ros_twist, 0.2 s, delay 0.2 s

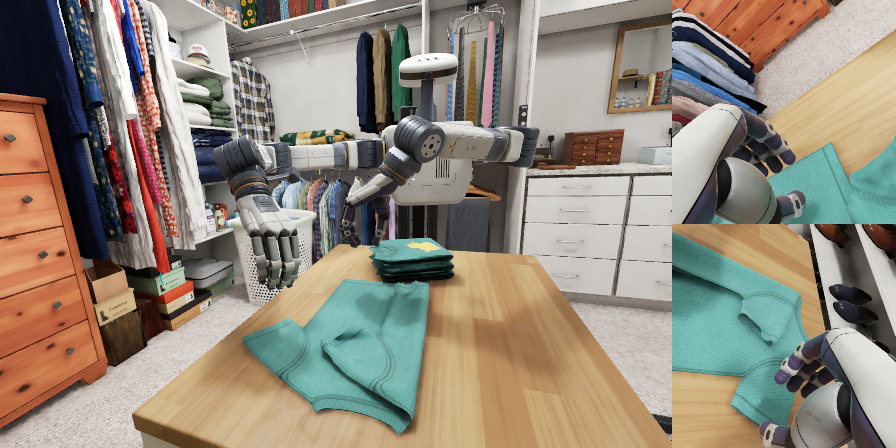R 687 -397 90, 7 -7 -99, 73 69 0, 36, tips 15 21 124, 21 72 125, 4 72 125, -13 73 122, -28 74 109. L 552 -241 108, 7 -1 -100, 22 98 0, 25, tips 15 -27 124, 21 -67 126, 4 -67 126, -12 -68 122, -28 -70 109. Base. Camera 1159 -267 282, -97 -6 -22, -5 100 -5

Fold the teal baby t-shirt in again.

right_twist: {linear: {x: 0.065, y: -0.011, z: -0.057}, angular: {x: 0.00, y: 0.00, z: 0.00}}
right_gripper: {position: 0.036}
right_thumb: {thumb_x: 0.000, thumb_y: 0.000, thumb_z: 0.000}
right_index: {index_x: 0.000, index_y: 0.000, index_z: 0.000}
right_middle: {middle_x: 0.000, middle_y: 0.000, middle_z: 0.000}
right_ring: {ring_x: 0.000, ring_y: 0.000, ring_z: 0.000}
right_little: {little_x: 0.000, little_y: 0.000, little_z: 0.000}
left_twist: {linear: {x: -0.022, y: -0.059, z: -0.081}, angular: {x: 0.00, y: 0.00, z: 0.00}}
left_gripper: {position: 0.025}
left_thumb: {thumb_x: 0.000, thumb_y: 0.000, thumb_z: 0.000}
left_index: {index_x: 0.000, index_y: 0.000, index_z: 0.000}
left_middle: {middle_x: 0.000, middle_y: 0.000, middle_z: 0.000}
left_ring: {ring_x: 0.000, ring_y: 0.000, ring_z: 0.000}
left_little: {little_x: 0.000, little_y: 0.000, little_z: 0.000}
cmd_vel: {linear: {x: 0.000, y: 0.000}, angular: {z: 0.00}}
